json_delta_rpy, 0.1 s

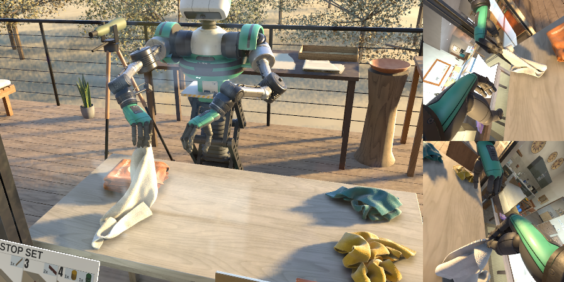R 695 -10 1118, 14 6 -99, 49 87 12, 0, tips 15 39 125, 22 53 126, 4 48 125, -12 47 122, -28 49 110. L 677 172 1113, 30 0 -95, -55 82 -17, 43, tips 15 -18 124, 21 -76 125, 4 -76 125, -12 -77 122, -28 -79 109. Base. Camera 1788 613 1733, -84 -30 -45, -31 95 -4

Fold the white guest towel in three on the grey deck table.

{"base": {"forward": -0.9, "left": 25.9, "turn_left": 0.0}}
